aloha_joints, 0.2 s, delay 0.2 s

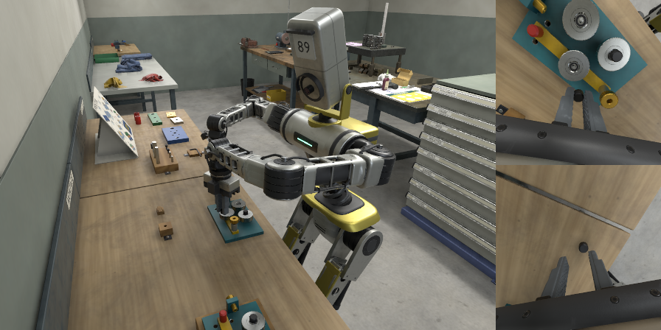R joints 116 106 -119 138 -98 93 -85, 246 -373 43, 0 0 -100, -89 -47 0, 32. L joints 97 3 -97 93 97 -84 -70, 372 -66 77, 0 0 -100, -36 93 0, 15. Torso joints 377. Base. Camera 745 778 690, -43 -78 -44, -87 49 0
[1.696, 0.057, -1.685, 1.618, 1.693, -1.463, -1.223, 0.14, 2.029, 1.858, -2.085, 2.401, -1.706, 1.615, -1.482, 0.29, 0.377, 0.000, 0.000, 0.000]

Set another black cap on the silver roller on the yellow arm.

[1.684, -0.028, -1.682, 1.624, 1.683, -1.453, -1.132, 0.00, 2.037, 1.912, -2.090, 2.391, -1.726, 1.629, -1.584, 0.29, 0.377, 0.000, 0.000, 0.000]
